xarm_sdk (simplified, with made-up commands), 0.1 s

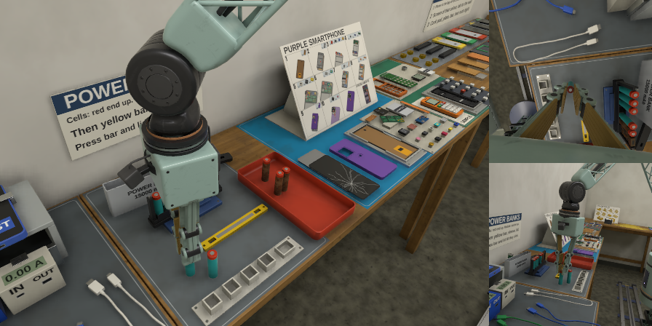R 618 555 77, 0 0 -100, 96 -27 0, 16. Camera 249 767 597, 58 -54 -61, -67 -74 3
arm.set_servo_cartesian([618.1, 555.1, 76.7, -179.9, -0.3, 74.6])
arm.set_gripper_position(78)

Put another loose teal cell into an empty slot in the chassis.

arm.set_servo_cartesian([621.6, 553.3, 86.7, -180.0, -0.3, 74.6])
arm.set_gripper_position(0)
